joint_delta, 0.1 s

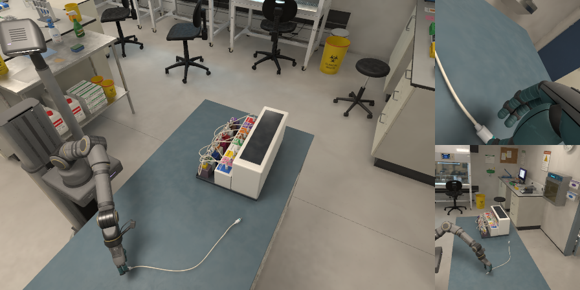R joints -17 53 -54 84 43 29 3, 587 -217 897, 0 0 -100, 69 -72 0, 25, tips 12 21 105, 20 59 105, 5 58 105. Torso joints 525. Base. Camera 1097 -364 1977, -34 60 -72, 87 48 -1

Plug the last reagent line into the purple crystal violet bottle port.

R503542501484508491541495t501504499i500498500m500499500 B500500500
